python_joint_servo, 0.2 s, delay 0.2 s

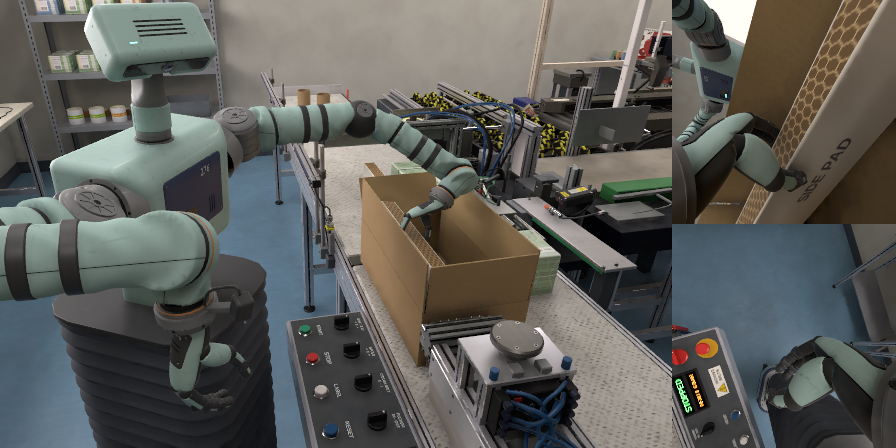R joints 63 112 -51 129 -98 98 -48, 339 -346 335, 37 53 -76, -44 -63 -65, 24, tips 12 21 104, 18 58 105, 3 58 105. L joints 84 60 -117 53 -59 121 -27, 451 353 176, 1 -40 -92, 84 50 -20, 38, tips 13 -12 104, 17 -63 105, 3 -63 105. Torso joints 317. Base. Camera 590 -731 780, -27 85 -46, 95 30 0
right.servo_j([1.094, 1.951, -0.893, 2.259, -1.710, 1.708, -0.840])
right.gripper.move(0.024)
right.move_thumb(0.012, 0.021, 0.104)
right.move_index(0.018, 0.058, 0.105)
right.move_middle(0.003, 0.058, 0.105)
left.servo_j([1.461, 1.056, -2.038, 0.919, -1.028, 2.109, -0.466])
left.gripper.move(0.038)
left.move_thumb(0.013, -0.012, 0.104)
left.move_index(0.017, -0.063, 0.105)
left.move_middle(0.003, -0.063, 0.105)
torso.move(0.317)
base.move(0.000, 0.000, 0.000)

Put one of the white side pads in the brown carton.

right.servo_j([1.093, 1.953, -0.894, 2.260, -1.709, 1.707, -0.840])
right.move_thumb(0.013, 0.021, 0.104)
right.move_middle(0.004, 0.058, 0.105)
left.servo_j([1.346, 0.944, -2.041, 0.757, -1.041, 2.213, -0.585])
left.gripper.move(0.023)
left.move_thumb(0.012, -0.032, 0.100)
left.move_index(0.017, -0.050, 0.102)
left.move_middle(0.003, -0.056, 0.103)
